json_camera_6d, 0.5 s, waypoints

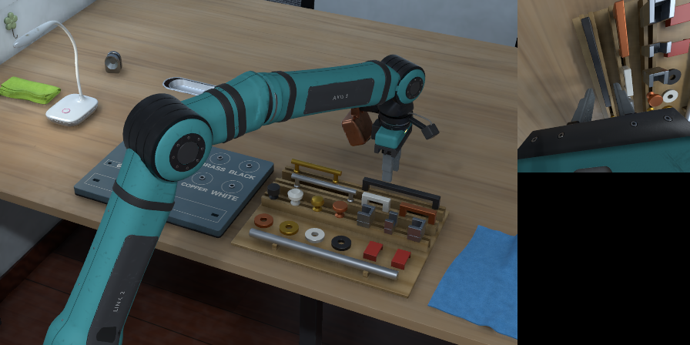R 285 -4 1864, 2 82 58, -44 52 -73, 35. Camera 1935, -2 -81 -58
{"arm": {"position": [0.285, -0.004, 1.864], "rotation": [0.898, 0.242, -0.368, -0.440, 0.523, -0.730], "gripper": 0.035}}

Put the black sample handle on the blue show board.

{"arm": {"position": [0.287, 0.029, 1.890], "rotation": [0.898, 0.241, -0.368, -0.439, 0.524, -0.730], "gripper": 0.035}}
